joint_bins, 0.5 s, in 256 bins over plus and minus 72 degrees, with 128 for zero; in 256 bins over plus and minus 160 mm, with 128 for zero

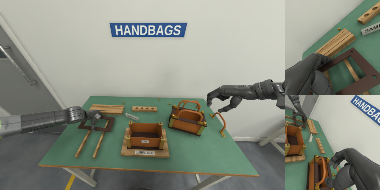R joints 136 84 -119 114 113 -56 -18, 419 -311 1102, 13 12 -98, 70 69 18, 31, tips 15 23 125, 24 70 126, 6 69 125, -10 40 66, -21 39 59. L joints 97 65 -121 107 46 -41 66, 491 333 852, 0 0 -100, -100 0 0, 96, tips 16 21 119, 21 -109 123, 4 -106 125, -13 -107 121, -27 -100 105. Torso joints 302. Base. Camera 96 4 1406, 79 4 -61, 4 -100 0

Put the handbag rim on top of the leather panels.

128 128 128 128 128 128 128 83 128 128 128 128 128 128 128 128 128 128 128 128 128 128 128 148 129 135 144 147 104 123 255 127 129 128 128 128 128 128 128 128 128 128 128 128 128 128 128 128 128 128
